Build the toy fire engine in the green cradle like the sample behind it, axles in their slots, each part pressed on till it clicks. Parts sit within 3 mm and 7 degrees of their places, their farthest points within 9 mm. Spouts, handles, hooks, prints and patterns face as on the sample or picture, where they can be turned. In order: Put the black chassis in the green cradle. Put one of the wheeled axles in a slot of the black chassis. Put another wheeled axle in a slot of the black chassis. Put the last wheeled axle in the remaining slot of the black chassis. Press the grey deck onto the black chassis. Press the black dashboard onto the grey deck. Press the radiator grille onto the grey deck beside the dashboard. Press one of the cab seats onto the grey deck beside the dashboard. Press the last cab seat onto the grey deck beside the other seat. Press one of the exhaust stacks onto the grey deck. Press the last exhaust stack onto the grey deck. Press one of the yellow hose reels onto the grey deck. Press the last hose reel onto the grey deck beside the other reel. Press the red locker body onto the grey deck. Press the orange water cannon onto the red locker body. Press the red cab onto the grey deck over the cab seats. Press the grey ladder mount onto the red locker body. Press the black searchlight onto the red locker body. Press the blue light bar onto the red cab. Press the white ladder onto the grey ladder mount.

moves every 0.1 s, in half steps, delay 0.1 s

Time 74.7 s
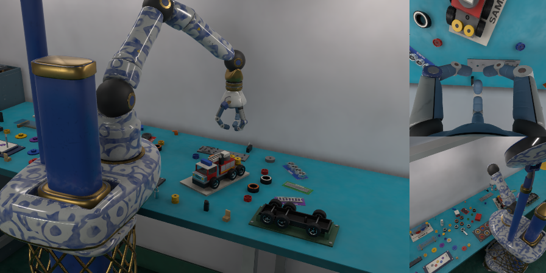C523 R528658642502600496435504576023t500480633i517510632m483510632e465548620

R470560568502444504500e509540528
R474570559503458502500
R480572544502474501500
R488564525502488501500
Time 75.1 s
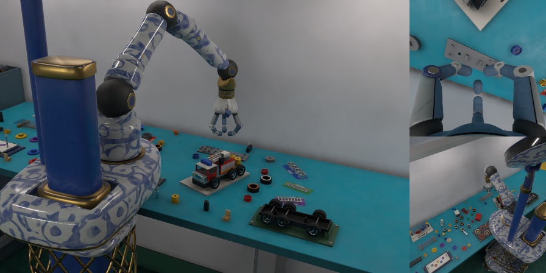C523 R521671656500600498411501545024t500480633i517510632m483510632e467556625

R495552513
R497538505
R499524502
R500512500
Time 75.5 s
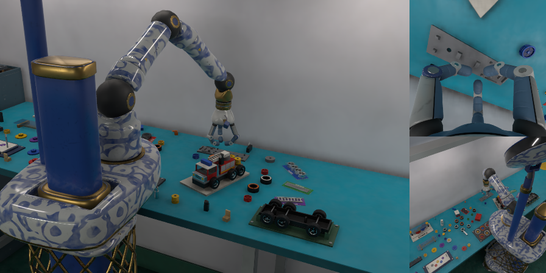C523 R520682660500600499408500540024t500480633i517510632m483510632e470563629

hold
hold
hold
R500510500
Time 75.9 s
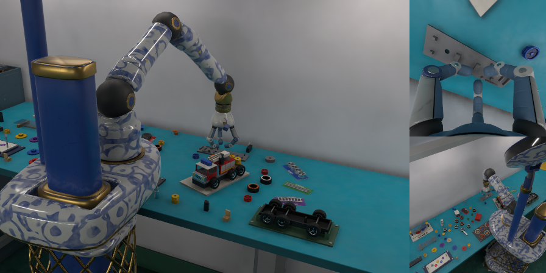C523 R520684660500600499408500540024t500480633i517510632m483510632e470564629

R500520500
R500526500
R500526500
R500520500
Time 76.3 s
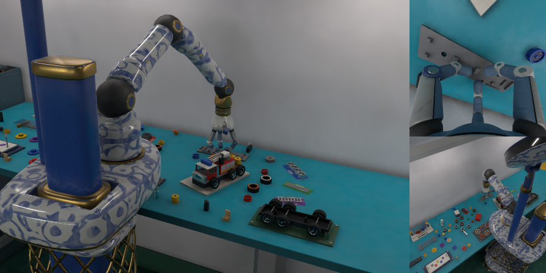C523 R520688660500600499408500540024t500480633i517510632m483510632e471566630

R500514500
R499506502
hold
hold
